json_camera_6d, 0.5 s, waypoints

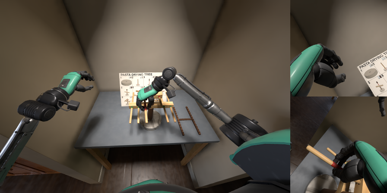R 1 61 519, 1 73 69, -100 7 -6, 7, tips 14 35 124, 23 57 125, 6 57 125, -10 43 56, -22 42 51. L -267 -67 477, 20 -3 98, -4 100 4, 20, tips 15 -30 125, 21 -64 125, 4 -64 125, -12 -65 122, -28 -67 109. Base. Head -15 40. Camera 672, 1 -75 -67
{"right": {"position": [0.001, 0.061, 0.519], "rotation": [0.092, 0.684, -0.724, -0.996, 0.067, -0.063], "gripper": 0.007, "thumb": [0.014, 0.035, 0.124], "index": [0.023, 0.057, 0.125], "middle": [0.006, 0.057, 0.125], "ring": [-0.010, 0.043, 0.056], "little": [-0.022, 0.042, 0.051]}, "left": {"position": [-0.267, -0.067, 0.477], "rotation": [0.979, 0.047, -0.198, -0.039, 0.998, 0.043], "gripper": 0.020, "thumb": [0.015, -0.030, 0.125], "index": [0.021, -0.064, 0.125], "middle": [0.004, -0.064, 0.125], "ring": [-0.012, -0.065, 0.122], "little": [-0.028, -0.067, 0.109]}, "base": [0.000, 0.000, 0.000], "head": [-0.255, 0.706]}

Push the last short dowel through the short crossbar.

{"right": {"position": [-0.001, 0.043, 0.539], "rotation": [0.092, 0.677, -0.730, -0.996, 0.067, -0.064], "gripper": 0.000, "thumb": [0.014, 0.036, 0.124], "index": [0.023, 0.056, 0.125], "middle": [0.006, 0.057, 0.126], "ring": [-0.010, 0.042, 0.056], "little": [-0.021, 0.042, 0.051]}, "left": {"position": [-0.267, -0.067, 0.477], "rotation": [0.979, 0.047, -0.198, -0.039, 0.998, 0.042], "gripper": 0.020, "thumb": [0.015, -0.029, 0.125], "index": [0.021, -0.065, 0.126], "middle": [0.004, -0.064, 0.125], "ring": [-0.012, -0.065, 0.122], "little": [-0.027, -0.068, 0.109]}, "base": [0.000, 0.000, 0.000], "head": [-0.256, 0.705]}
